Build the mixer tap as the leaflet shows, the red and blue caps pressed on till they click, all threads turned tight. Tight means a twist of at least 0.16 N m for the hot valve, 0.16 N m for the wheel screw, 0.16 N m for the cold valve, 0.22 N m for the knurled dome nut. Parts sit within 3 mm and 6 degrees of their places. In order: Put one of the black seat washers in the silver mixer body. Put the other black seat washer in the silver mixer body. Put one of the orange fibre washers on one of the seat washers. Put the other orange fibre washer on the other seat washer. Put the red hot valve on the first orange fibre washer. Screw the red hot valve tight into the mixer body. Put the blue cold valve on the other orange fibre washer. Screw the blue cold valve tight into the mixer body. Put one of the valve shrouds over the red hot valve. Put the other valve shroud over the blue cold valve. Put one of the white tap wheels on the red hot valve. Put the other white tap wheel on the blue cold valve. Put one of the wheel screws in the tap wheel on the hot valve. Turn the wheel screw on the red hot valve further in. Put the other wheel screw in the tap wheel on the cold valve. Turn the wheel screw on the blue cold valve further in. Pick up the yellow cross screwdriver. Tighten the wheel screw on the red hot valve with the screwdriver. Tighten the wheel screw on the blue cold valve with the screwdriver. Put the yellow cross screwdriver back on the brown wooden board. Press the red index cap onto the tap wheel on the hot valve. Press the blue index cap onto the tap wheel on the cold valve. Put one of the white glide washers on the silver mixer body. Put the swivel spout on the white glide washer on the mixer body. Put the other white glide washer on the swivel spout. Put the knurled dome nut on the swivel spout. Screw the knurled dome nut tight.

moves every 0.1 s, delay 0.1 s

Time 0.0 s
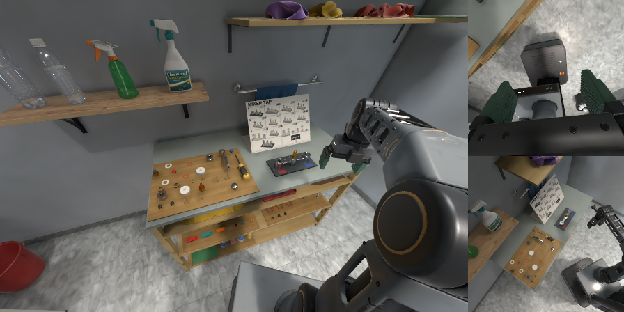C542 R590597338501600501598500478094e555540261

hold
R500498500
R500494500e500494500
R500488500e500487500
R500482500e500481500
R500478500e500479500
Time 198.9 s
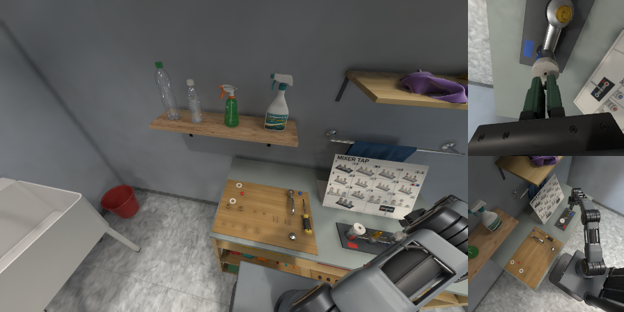C542 R684669312500600500476500597007e613586278

R500510500
R500509500
R500508500
R500508500
R500505500
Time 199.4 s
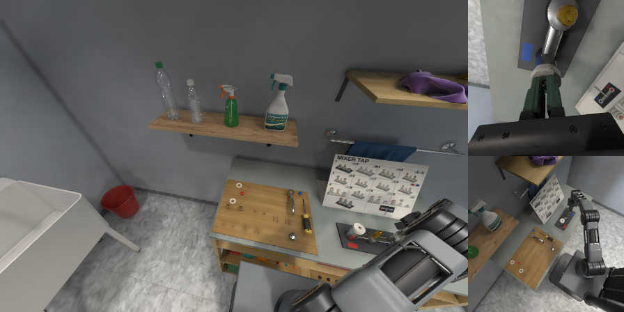C542 R684675312500600501476500597007e615588279

hold
hold
R500501500500522500500
R500501500500544500500
R500501500500551500500
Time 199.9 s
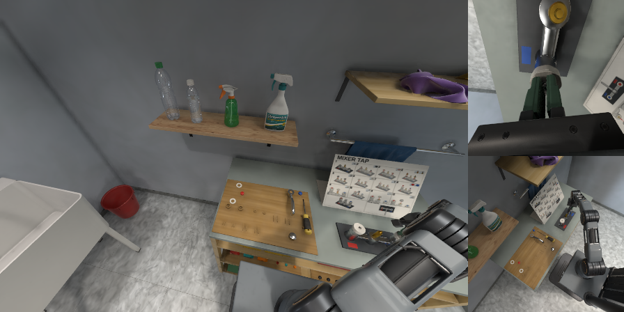C542 R684675312501600501498499600007e615589279

R500501500500552500500
R500502500500552500500
R500502500500551501500
R500502500500551501500
R500502500499552500500
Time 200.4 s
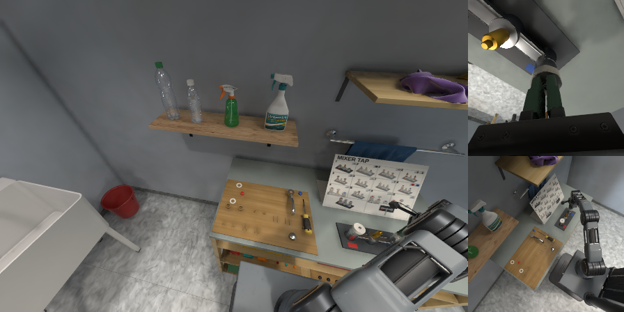C542 R684675312500600501582499558007e615589279

R500502500499552500500
R500502500500552501500
R500502500500552500500
R500502500500552500500
R500502500500551500500
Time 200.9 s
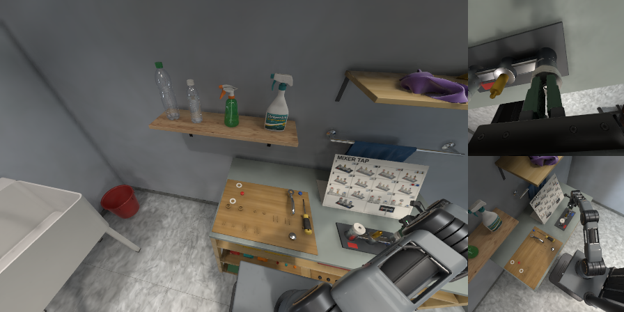C542 R684675312501600500593499464007e615589279

R500502499500551500500
R499502500500552500500
R499502500500552501500
R499502500500552501500
R499502500500551500500
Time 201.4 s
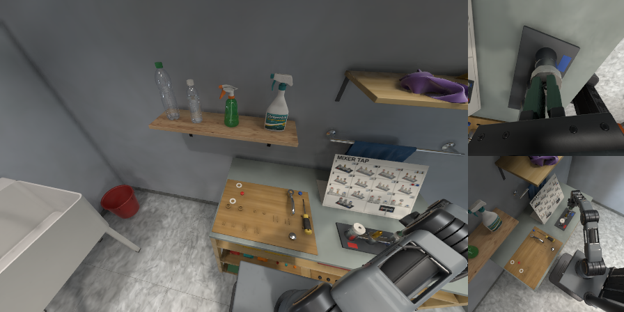C542 R684675312500600500523500403007e615589279

R499502500500551500500
R499502500500552501500
R499502500500552501500
R499502500500552500500
R499502500500552500500
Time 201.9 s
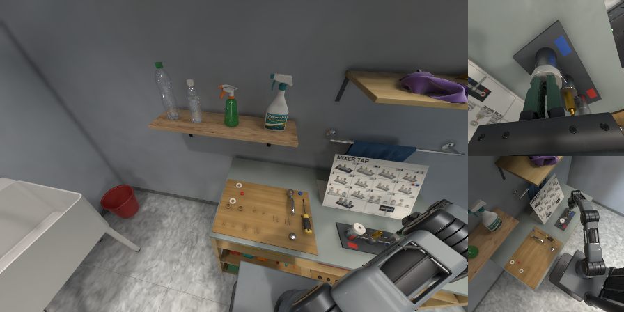C542 R684675312500600501432501427007e615589279

R499502500500551500500
R499502500500551501500
R499502500500551501500
R499502500499552500500
R499502500499552500500
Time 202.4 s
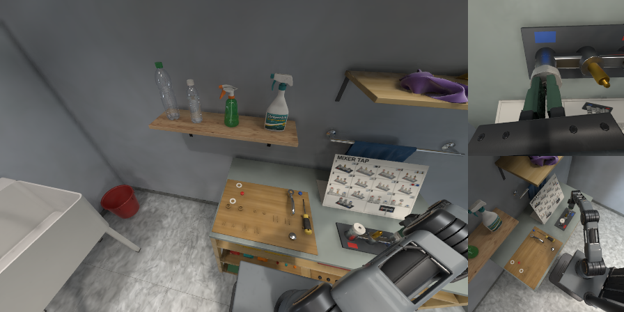C542 R684675312501600501401501515007e615589279

R500502500500551501500
R500502500500548501510
R500502500500530500507
R500502500500511500500
hold
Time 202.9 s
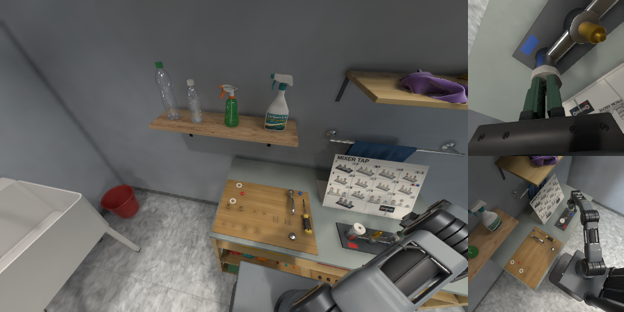C542 R684675312501600501439500579007e615589279

hold
hold
R500499500500496500500
R500499500500477500500
R500499500500457500500
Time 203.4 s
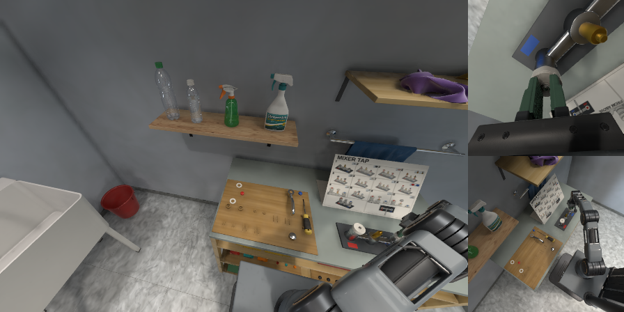C542 R684676312500600500434500575014e615589279

R500499500500447500500
R500500501500446500500
R500500500500446500500
R500500500501446500500
R500500500501446500500
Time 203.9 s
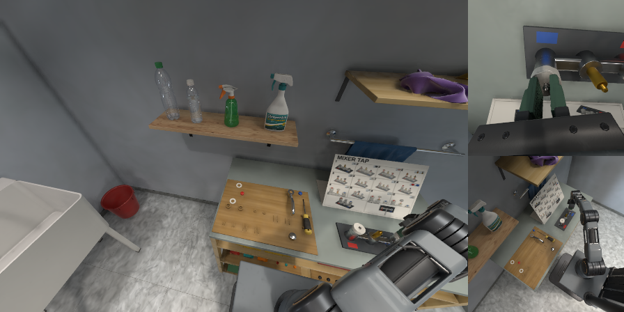C542 R684676312500600500401500486014e615589279

R500500500500446500500
R500500500500446500500
R500500500500446500500
R500500500500445500500
R500500500500445500500
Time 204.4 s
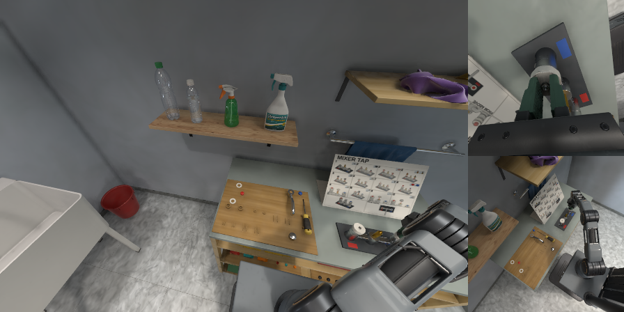C542 R684676312500600500460500408014e615589279

R500500500500446500500
R500500500501446500500
R500499500501446500500
R500499500500446500500
R500500500500446500500
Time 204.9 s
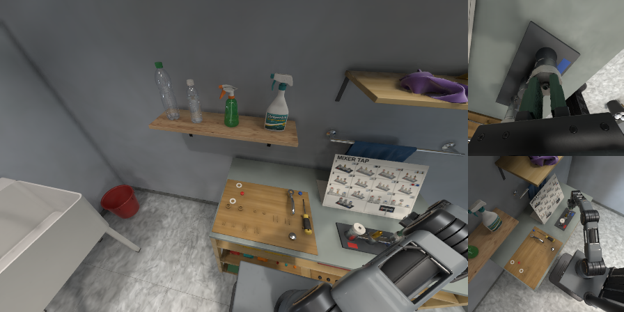C542 R684675312500600501558500419014e615589279

R499501500500446500500
R500500500500446500500
R500499500500446500500
R500500500500446500500
R500500500500446500500
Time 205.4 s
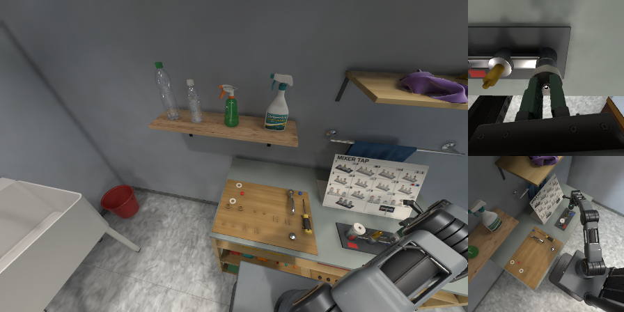C542 R684676312500600500600500507014e615589279

R500500500500446500500
R500500500501446500500
R500499500501446500500
R500499500500446499500
R500500500500446499500
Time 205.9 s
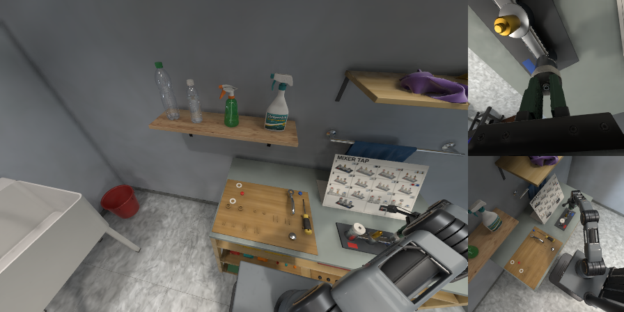C542 R684675312500600500546500589014e615589279

R500500500500449500486
R500500500500466500500
R500500500500484500500
hold
hold
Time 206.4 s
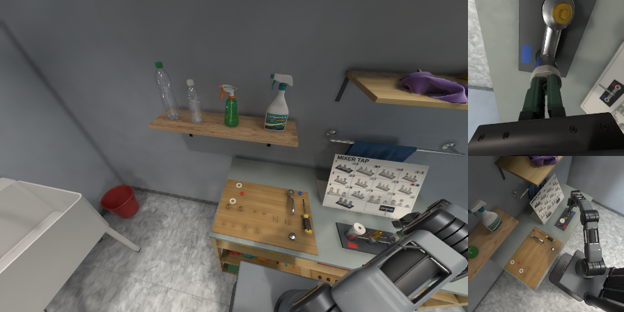C542 R684675312501600500484500599008e615589279

hold
hold
hold
R500500500500523500500
R500500500500546500500
R500500500500553500500
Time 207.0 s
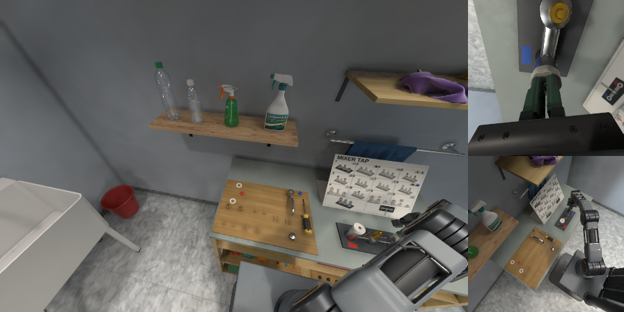C542 R684675312501600500497500600007e615589279

R500500500500554500500
R500500500500555500500
R500500500500555500500
R499500500500554500500
R499500500500554500500
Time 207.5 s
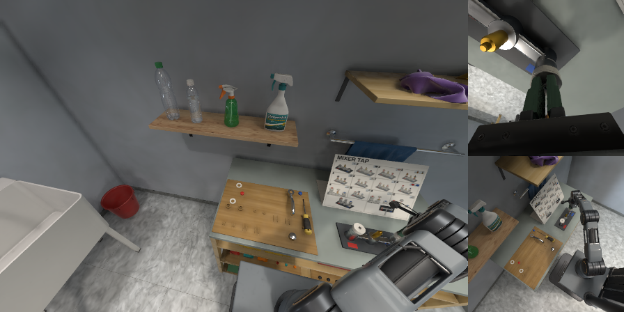C542 R684675312501600501584499554007e615589279

R499500499499554501500
R499500499499555501500
R499500499500555500500
R499500500500555500500
R499500500500555501500
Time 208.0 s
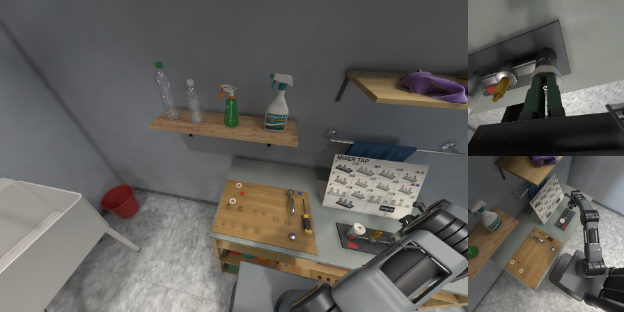C542 R684675312501600501590499456007e615589279

R499500500500554501500
R499500500500554501500
R499501499500555501500
R499501499500555500500
R499501500499554500500
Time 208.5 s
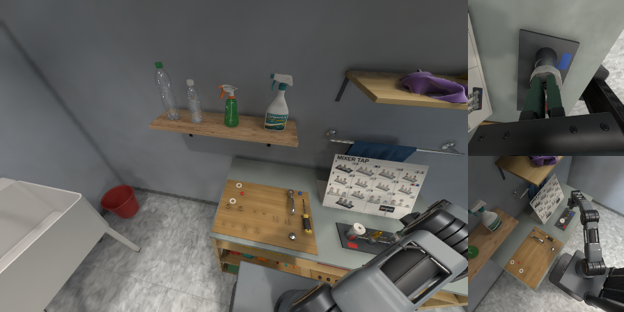C542 R684675312500600501507501400007e615589279

R499501500499554501500
R499501500500555501500
R499501500500555500500
R499501500500554500500
R499501500500554500500
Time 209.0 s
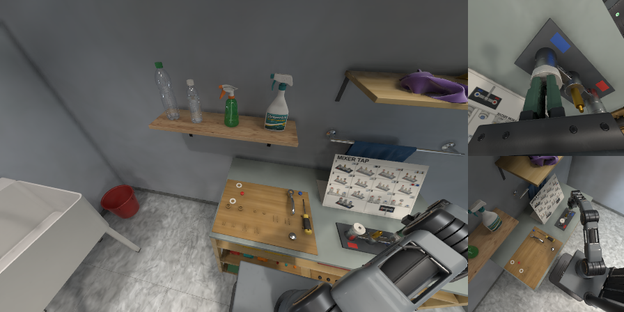C542 R684675312501600500418501443007e615589279

R499501500500555500500
R499501500500555500500
R499501500500555501500
R499501500500555501500
R499501500500550500500
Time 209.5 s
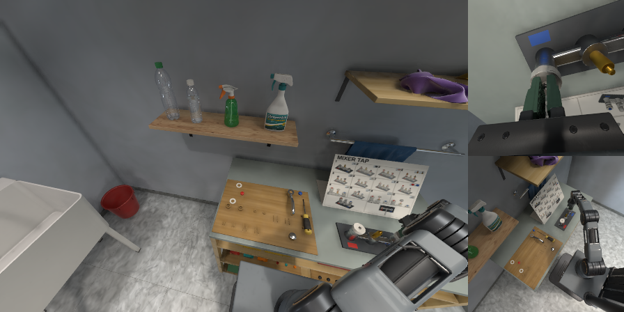C542 R684676312500600500409500541007e615589279

R499501500500531500500
R500501500500511500500
hold
hold
R499501500500500500510
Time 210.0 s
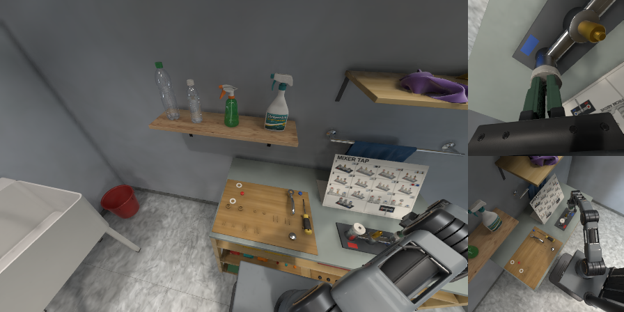C542 R684676312501600500439500579007e615589279

R499501500500500500507
hold
hold
hold
hold
R500498500500498500527
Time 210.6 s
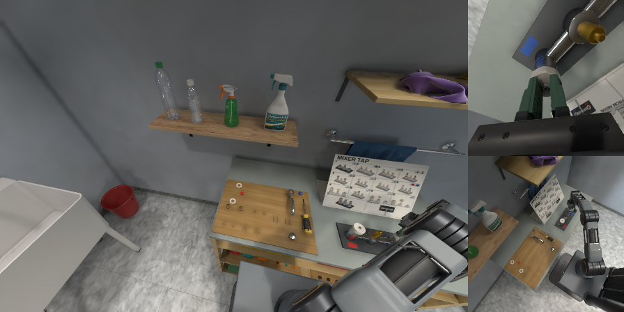C542 R684676312501600500439500579014e615589279

R499491500500492500500
R495484501500485500500
R485482503500476500500
R476484504500468500500
R471490505500464500500
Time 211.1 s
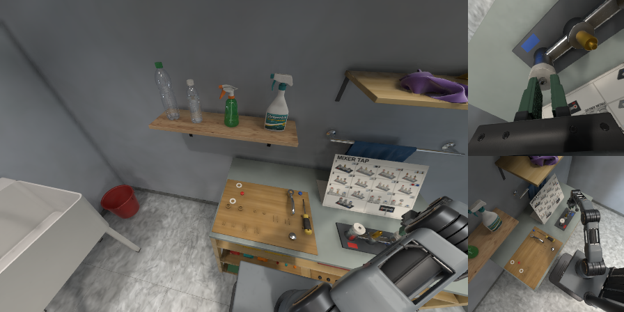C542 R681670312501600500423500564020e612583279

R468494506500464500500
R467498506500464501500
R467499506500464501500
R467501506500463500500
R467502506500463500500
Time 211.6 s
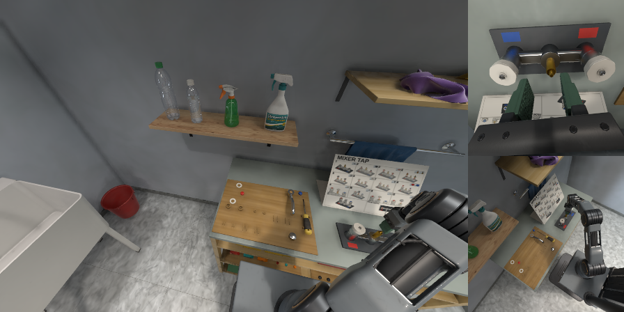C542 R664667315501600500400501501041e603570279

R467503506500464501500
R468504506500464501500
R468505506500464500500
R468505506500464500500
R467505506500463501500
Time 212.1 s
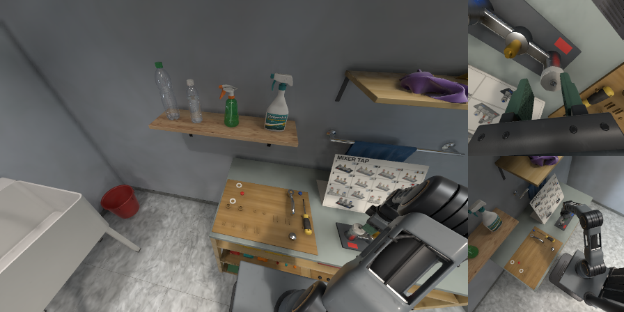C542 R646669319501600500423501436041e594563281

R468504506500463501500
R468504506500464500500
R468505506500464500500
R467505505500464500500
R467505505500464501500
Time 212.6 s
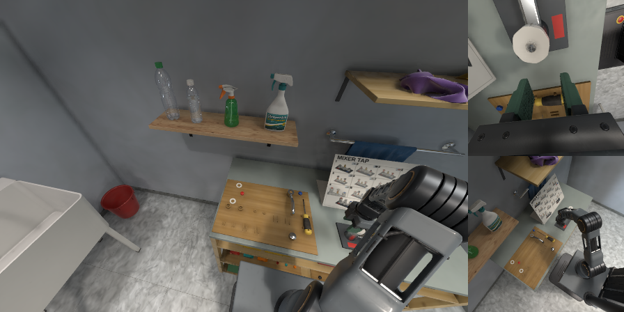C542 R628672323501600500482500402041e587559283

R468505506500464501500
R468506506500464500500
R468507506500463500500
R468508506500463501500
R469510505500464501500
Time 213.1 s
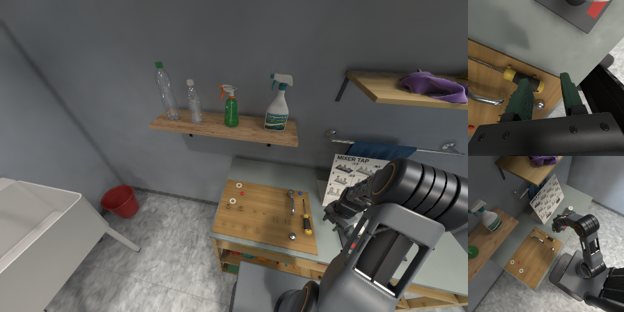C542 R610675326501600500549500413041e579557286

R470512505500464500500
R472515505500465500500
R477517504500467500500
R485516503500474501500
R493513501500483501500
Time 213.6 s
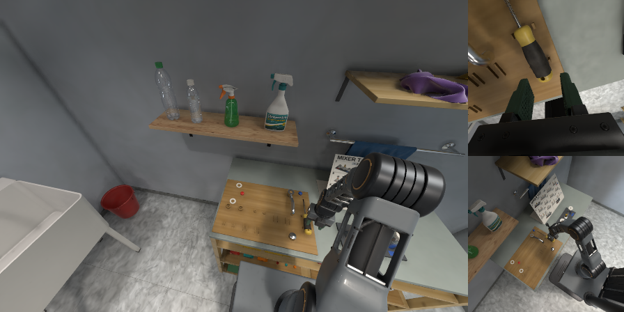C542 R596682328501600500590499457041e574559293

R498507501501492500500
hold
R500499500500500500500
hold
R500501500
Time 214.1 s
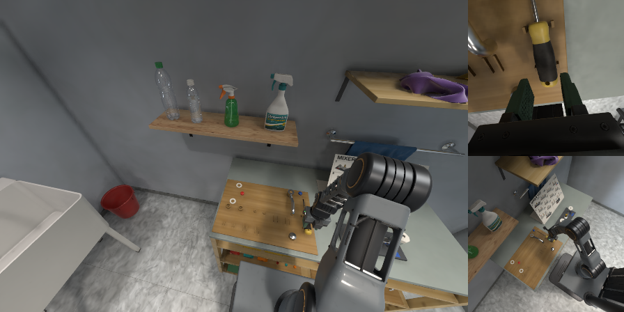C542 R593686329500600500598500478041e574561295

R501506500
R502512501
R502514501
R501514500
R500513499
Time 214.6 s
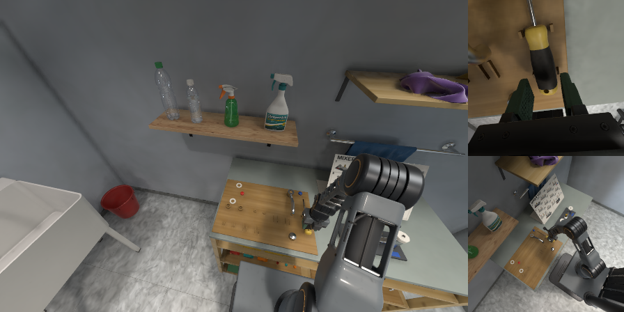C542 R593691329500600500598500478041e576564297

R500512500
R500509500
R500505500
hold
hold
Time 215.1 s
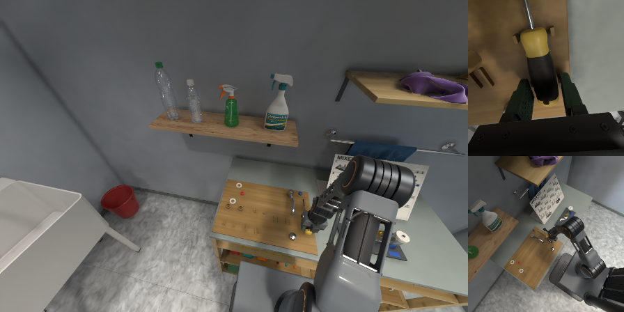C542 R593696329500600500598500478041e577568300

R500500500500500500481
hold
hold
hold
hold
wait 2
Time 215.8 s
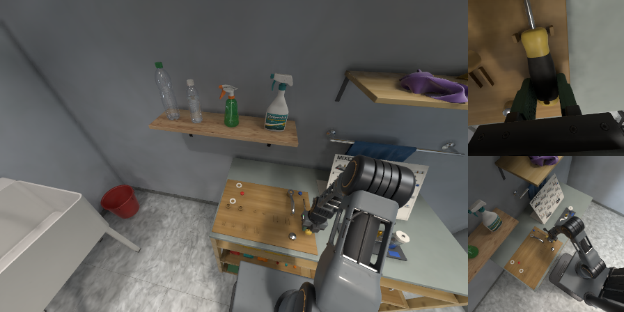C542 R593696329500600500598500478031e578568301

hold
R500489500499500501500
R500477500497500501500
R500469500491500502500
R500466501485500503500
R500469501482499502500
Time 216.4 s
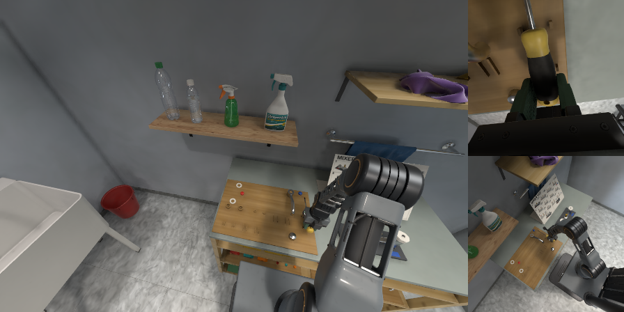C542 R593687329499600494598500478031e575563297

R500474501482499500500
R500479501483498495500
R500482502484496491500
R499484502485494490500
R499485502485494490500
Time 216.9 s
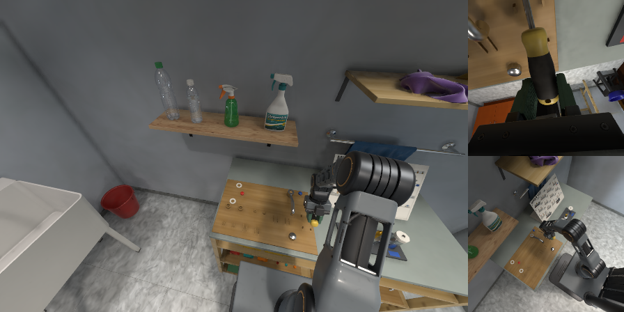C542 R593674330504593463598489483031e570562299

R499485503485494490500
R499486503485493491500
R499486503485492491500
R499487503486492491500
R499487504486491492500
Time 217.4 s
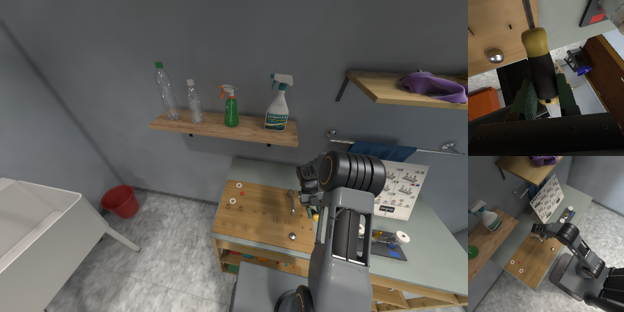C542 R592666331526576440595469501031e564566305

R499488504485491492500
R498489504485490493500
R498489503486490493500
R499489504486489493500
R499491504486489494500
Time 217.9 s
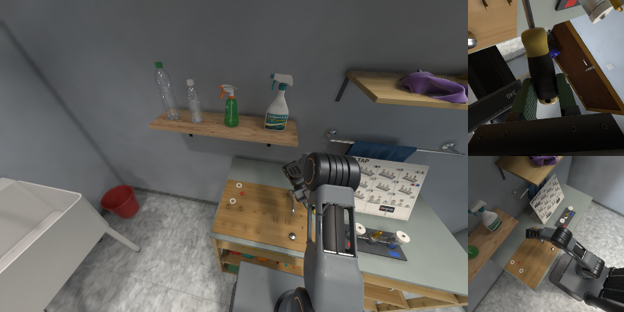C542 R592659333547553429587459527031e559572310

R498492504486489495500
R498492504486488495500
R499492504486488496500
R499493504487488496500
R499494503487487497500
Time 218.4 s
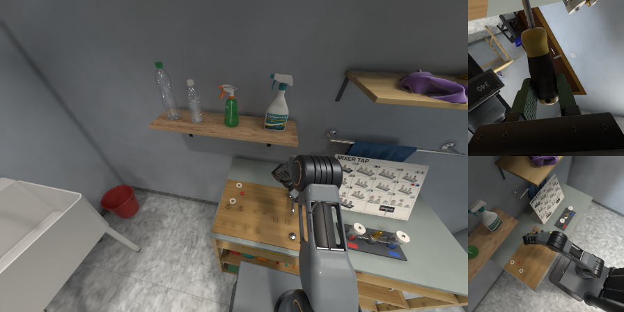C542 R591654335566528431574463556031e554577314

R498495503487486498500
R499496504487487498500
R499496503487487498500
R499497503487486499500
R499498503487486500500
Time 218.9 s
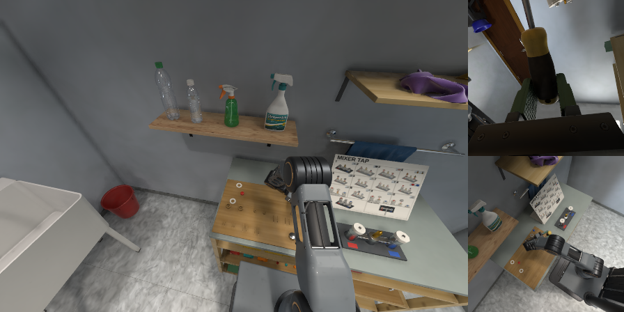C542 R590652337583509445556477580031e549579315

R499502503487486501500
R499505502488486501500
R499507501490487498500
R500508501493488496500
R500506501496490495500
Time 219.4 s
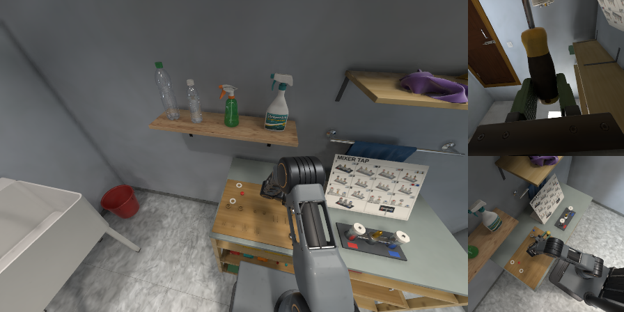C542 R590653339595498468532497595031e545579315

R500503500498493495500
hold
R500500500
R500500500500500500500
hold
R500500500
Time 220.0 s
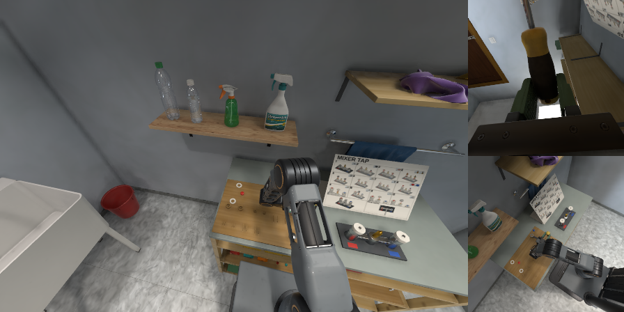C542 R590655339597491478522499598031e543582316

R500501500
R500502500
R500502500
R500502500
R500502500
R500502500
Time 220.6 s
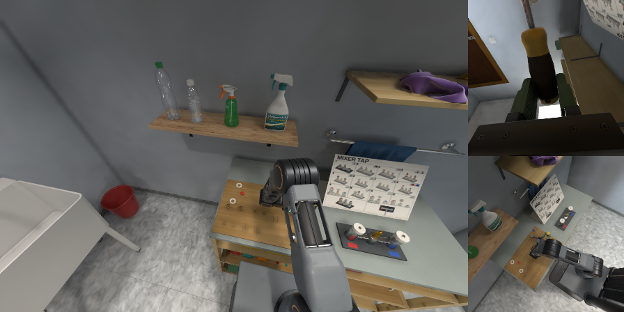C542 R590656339597491478522499598031e543582317

R501500500
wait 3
R500500500
hold
R500500500500500500508
R500501500
R500501500500500504500
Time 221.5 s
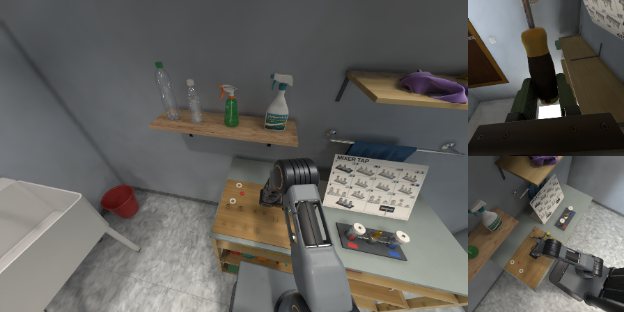C542 R590656339597491478522499598031e543582317

R501502500502500510500
R501502499504500516500
R501503499504500519508
R501503500504500519500
R501503500504500519500
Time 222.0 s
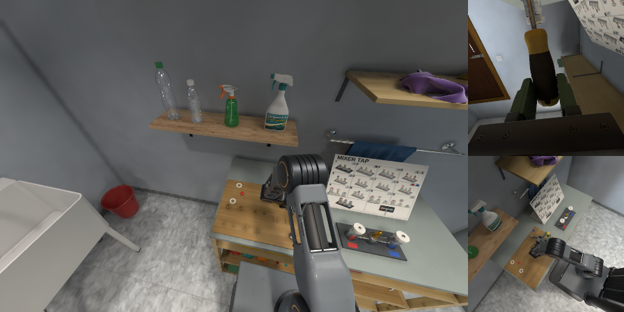C542 R590656339597514479522499598032e544575313

R501503499504500520500
R501503499504500520500
R502503500504500519500
R502503500504500519500
R502503500504500519500
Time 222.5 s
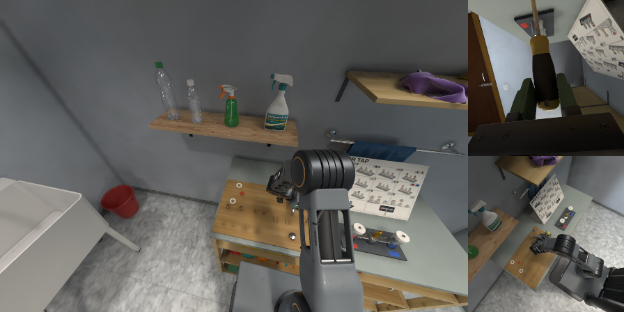C542 R591657339586548481522499598032e548563304

R503503499504500519500
R504503499504500520500
R504503499504500520500
R503503499504500519500
R503504499504500519500
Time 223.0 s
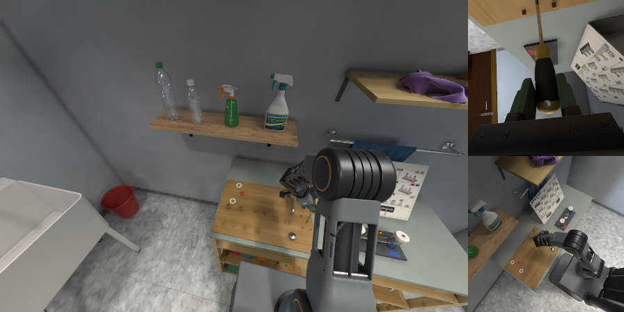C542 R592658338564576486521500598032e553554294

R504504499504500520500
R504504499504500520500
R503505499504501520500
R503505499504501520500
R503506499504500520500
